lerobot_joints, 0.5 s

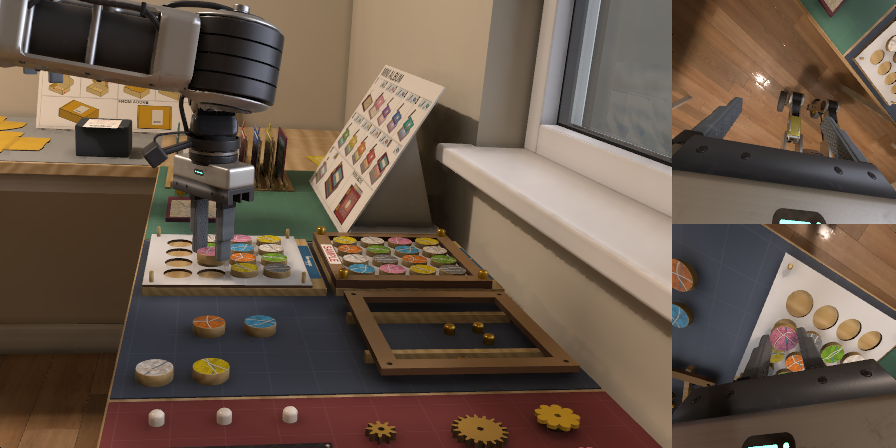R joints 83 40 -99 106 -99 78 -124, 415 -147 55, 0 0 -100, -19 98 0, 36. L joints -25 126 38 128 -60 76 -126, 324 240 249, 0 0 -100, 0 -100 0, 110. Torso joints 365. Base. Camera -91 -1027 384, 61 74 -27, 78 -62 7
{"right_j1.pos": 83.2, "right_j2.pos": 39.9, "right_j3.pos": -99.4, "right_j4.pos": 105.8, "right_j5.pos": -98.9, "right_j6.pos": 78.5, "right_j7.pos": -124.0, "right_grip.pos": 33, "left_j1.pos": -25.2, "left_j2.pos": 125.9, "left_j3.pos": 37.6, "left_j4.pos": 128.0, "left_j5.pos": -60.0, "left_j6.pos": 76.1, "left_j7.pos": -126.5, "left_grip.pos": 100, "t1.pos": 365.4, "forward.pos": 0.0, "left.pos": 0.0, "turn_left.pos": 0.0}

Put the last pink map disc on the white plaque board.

{"right_j1.pos": 82.7, "right_j2.pos": 39.5, "right_j3.pos": -100.4, "right_j4.pos": 104.7, "right_j5.pos": -99.2, "right_j6.pos": 76.8, "right_j7.pos": -129.5, "right_grip.pos": 24, "left_j1.pos": -25.2, "left_j2.pos": 125.9, "left_j3.pos": 37.6, "left_j4.pos": 128.0, "left_j5.pos": -60.0, "left_j6.pos": 76.1, "left_j7.pos": -126.5, "left_grip.pos": 100, "t1.pos": 365.4, "forward.pos": -0.1, "left.pos": 0.1, "turn_left.pos": 0.0}
